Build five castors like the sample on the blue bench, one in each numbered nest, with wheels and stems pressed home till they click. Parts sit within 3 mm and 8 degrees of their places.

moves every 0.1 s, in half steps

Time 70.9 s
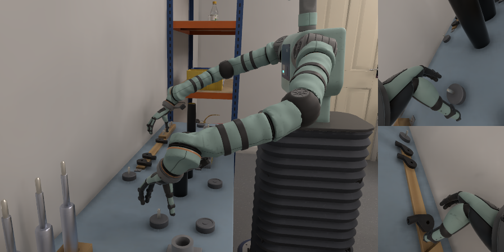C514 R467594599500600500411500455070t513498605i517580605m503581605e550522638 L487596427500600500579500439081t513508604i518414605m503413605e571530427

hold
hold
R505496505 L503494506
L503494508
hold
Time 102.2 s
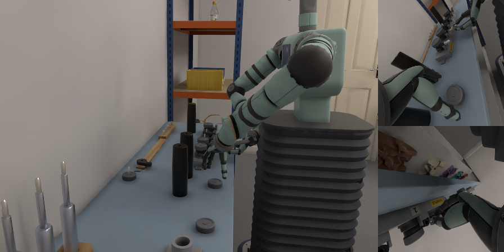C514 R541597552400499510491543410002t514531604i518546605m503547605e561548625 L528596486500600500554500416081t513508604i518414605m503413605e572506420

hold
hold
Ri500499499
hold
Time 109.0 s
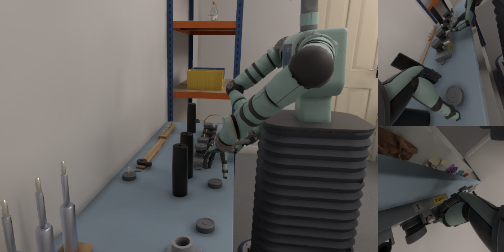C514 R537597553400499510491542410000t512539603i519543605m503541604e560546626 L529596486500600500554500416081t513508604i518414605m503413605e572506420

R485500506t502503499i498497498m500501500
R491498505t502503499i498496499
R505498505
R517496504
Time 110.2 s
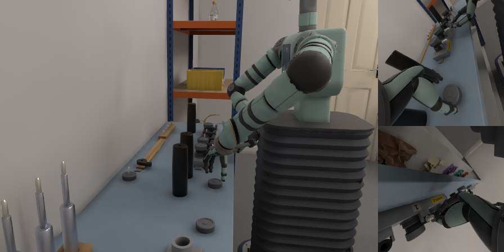C514 R541595554401500513488540409002t513533604i518548605m503549605e562548627 L529600486500600500554500416060t513496605i518425606m503422605e572509420

R515454506475524495500t500480502i501516501m500515501e524522511 L505540503t500490500i500509500m500512500
R495450521465534495500i499511500m500511500 L502530502t500489500i500509500m500512500
R470454543455544494500t500495500i499505500 L502516502t500489500i500509500m500512500
R447468570448550491500 Lt500501500i500502500m500501500
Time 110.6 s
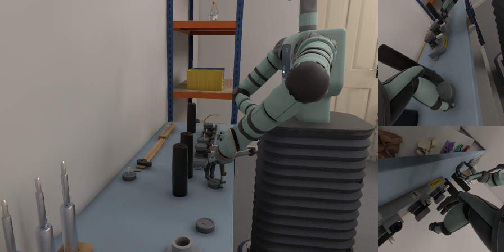C514 R537586561409514538463514408032t513517605i518562605m503562605e569553632 L529606487500600500554500416044t513490605i518433606m503433606e572514421

R432484588444552492500e540506551 Lt501486498i500506499m501504499
R426490593447552493500t500499500e534500544 L502500500t502470492i499516496m501509497
R428492593448552491500e532500538 Lt504460486i499523494m501513496
R430494593448550491500e529498532 L500492502i499523494m500514496
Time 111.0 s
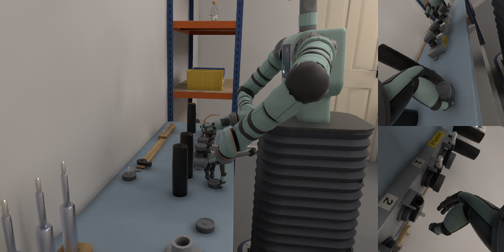C514 R521585582431541560430485430033t513517605i518562605m503562605e577553643 L529606486500600500554500416041t513487605i518434605m503432605e572514421

R430494593449550493500e522496527 L501480508t504460485i499526492m500518495
R429492595449550493500e515494522 L500460526t503463487i499525493m501517496
R429492595448550491500e510494517 L499444549t502471491i500520495m501514497
R429492595448550491500e504492514 L496430571t501472492i500518496m501513497
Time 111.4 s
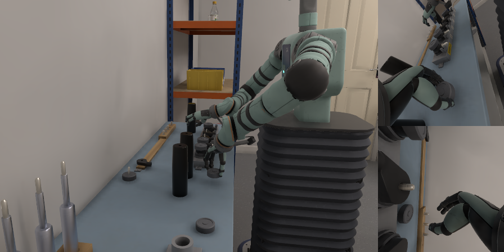C514 R506585602458569559409471471033t513517605i518562605m503562605e581552648 L528597494500600500554500416041t513488605i518434605m503433605e571513421

R429494597448550491500e495488511 L494424588t502469491i500519496
R426496603446552491500e487486508 L493424596t502466489i499520495m501514496e452514529
R424500606446554491500e478482503 L494432602t502463487i499522494m501515496
R426506603446552491500 L493448608
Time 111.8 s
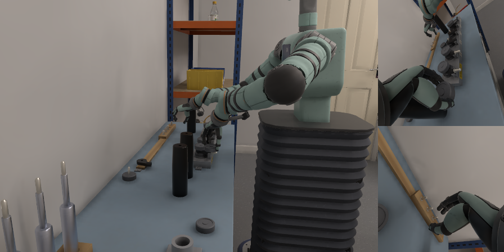C514 R490586624485591538405476520033t513517605i518562605m503562605e578549650 L526582516500600500554500416041t513487605i517435605m503433605e561517427

R429508599446550491500 L492466612t502467489i500520495m501514496
R436508594451546493500 L494482614t501473493i500516497m501512497
R443506583457542494500 L494492612t502472492i500517496
R458504560469532496500 L492496616t502467491i499519496m501514497
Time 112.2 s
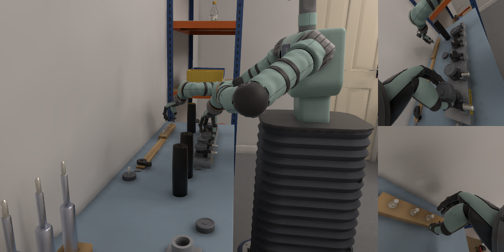C514 R476589642499600506417496556033t513517605i518562605m503562605e570544647 L523579541500600500554499416042t513488604i518435605m503433605e546529445

R477500538480520499500 L493496620t503463488i499522494m500515496
R490498518 L493496622t503461486i499523494m500516496
R499496504498502500500 L493496622
L494498614t504462487
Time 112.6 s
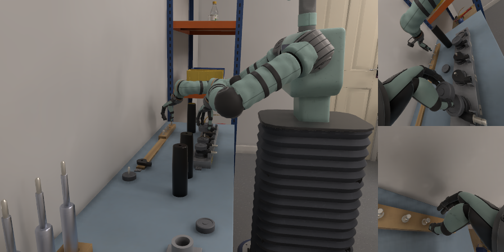C514 R474589645500600500421500561033t513517605i518562605m503562605e566541646 L521579568500600499554499416041t512487604i519435605m503433605e536535471

L494498600
L494496574
L496496545t504464488i498522494
L499498518
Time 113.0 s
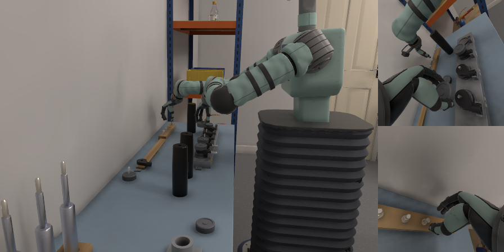C514 R474590645500600500421500561033t513517605i518562605m503562605e566541646 L520579583500600499554499416041t512488604i518435605m503433605e534536489

L500498502t503467490i499519495m501514496
Lt502474494i500515498m501511498
Li500515497
Lm501511497
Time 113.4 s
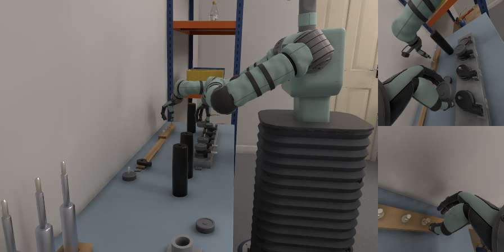C514 R474589645500600500421500561033t513517605i518562605m503562605e566541646 L520579583500600500554500416042t513488605i518434605m503433606e534536489

hold
Lt502472493i499516497m501512497
Lt502470492i499517497
Li499517496m500512497
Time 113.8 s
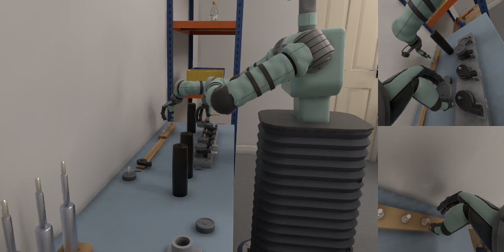C514 R474589645500600500421500561033t513517605i518562605m503562605e566541646 L520579583500600500554500416042t513488604i518435605m503433605e534536489

Lt502469492
hold
hold
R502496498 L501496496
R501496496
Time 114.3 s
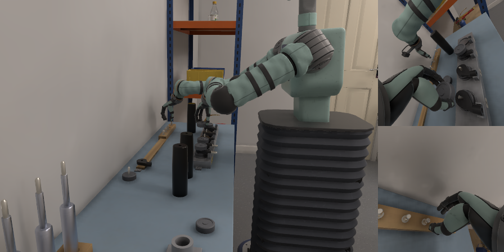C514 R474590645500600500421500561033t513517605i518562605m503562605e566541646 L520579583500600500554500416042t513488605i518435605m503433605e534536489

L501498496
hold
hold
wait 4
L516518498
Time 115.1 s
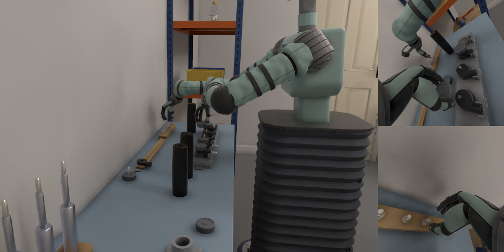C514 R474590645500600500421500561033t513517605i518562605m503562605e566541646 L520579583500600500554500416042t513488605i518435605m503433605e534536489

L528540498
L520536497
L508524497
L502520498
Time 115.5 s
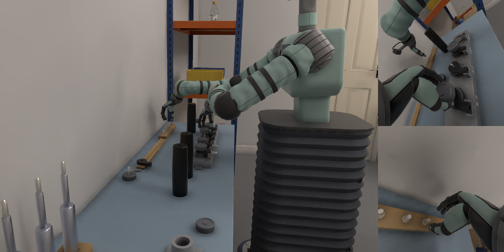C514 R474589645500600500421500561033t513517605i518562605m503562605e566541646 L523587583500600500554500416042t513488605i518435605m503433605e537541488

L502522498
L502524498
L502522500
L502520498
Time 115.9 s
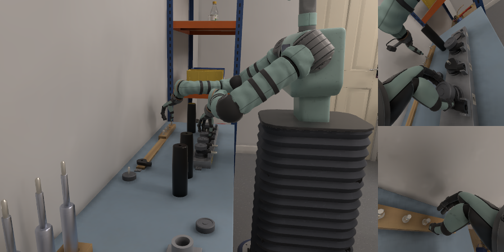C514 R474589645500600500421500561033t513517605i518562605m503562605e566541646 L523591583500600500554500416041t513488605i518435605m503434605e539543489

L502522498t503465489i499519496m501513497
L500522498t504462487i499523494m501515497
R498498500 L500518498t504459485i500525493m501516496
L499502496i500525493e496496499
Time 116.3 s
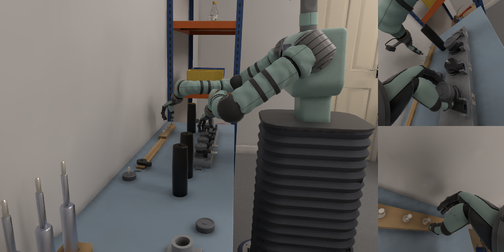C514 R474589645500600500421500561033t513517605i518562605m503562605e566541645 L523592583500600500554500416041t512488604i518435605m503433605e539544489

L500488498
L502486498
Lt504462487i498523494m501515496
Lt503469491i499518496m501512497
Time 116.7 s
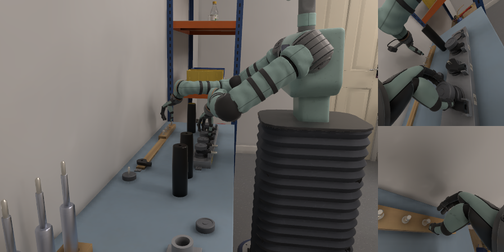C514 R473590645500600500421500561033t513517605i518562605m503562605e566541646 L523590583500600500554500416041t512488604i518435605m503433605e538542489

Lt502473493i499515497m501511498
hold
Lt502473494m500511498
R502500498t500503500i500497500m500498500 Lt501480496i499512498m500509498
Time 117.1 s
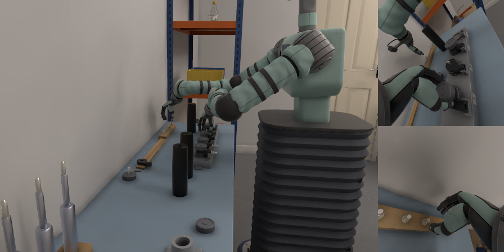C514 R474589645500600500421500561033t513517605i518562605m503562605e566541646 L523590583500600500554500416042t513488604i518435605m503433605e538542489

R501510496t500506500i500495500m500496500 L502500500t500493499i500504499m500503499
R501522496i500495500m500496500 L504502499t500501500i500499500m500499500
R501532496t500505500i500495500m500496500 Lt500501500i500499500m500499500
R502538498t500505500i500495500m500496500 Lt500501500i500498500m500498500
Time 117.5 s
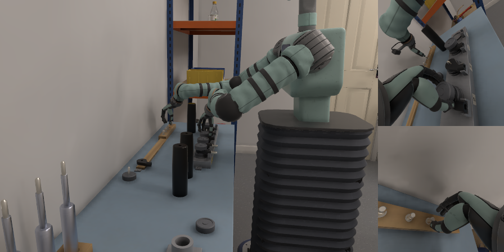C514 R474595645500600500421500561022t513522605i518557605m503558605e566542644 L523591583500600500554500416046t512490604i518433605m503431605e538543489

R500530498t500504500i500495500m500496500 Lt500502500i500498500m500498500
R502516498t500504500i500495500m500496500 L502494498t501506500i500495500m501495500
R502504498t500505500i500495500m500496500 L500488498t501510500i500490500m501489500
Rt500505500i500495500m500496500 L497480496t500512500i500486500m500486500
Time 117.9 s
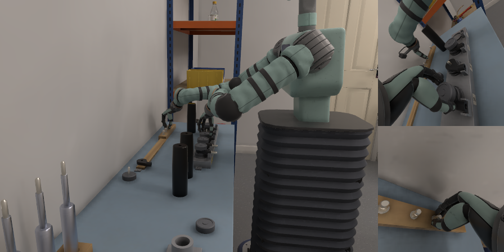C514 R473600644500600500421500561012t513527605i518551606m503553605e565543642 L523590583500600500554500416057t513496605i518427605m504425606e538542489

Rt500504500m500495500 L490466487t500513500i500486500m500485500
Rm500495500 L478456475m500492500
Rt500503499i500497499m500500499 L464454459m500498500
Rt500505498 L450458446
